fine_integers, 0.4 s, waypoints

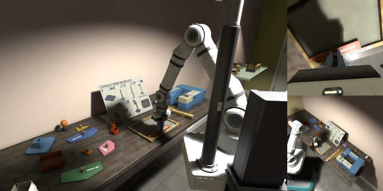R 289 334 36, 1 1 -100, 55 -84 -1, 13. Base. Camera -663 365 618, 93 7 -36, 8 -100 1
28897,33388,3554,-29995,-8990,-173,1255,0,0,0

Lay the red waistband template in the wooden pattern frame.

28719,33310,3037,-29991,-8996,-178,803,1,0,0
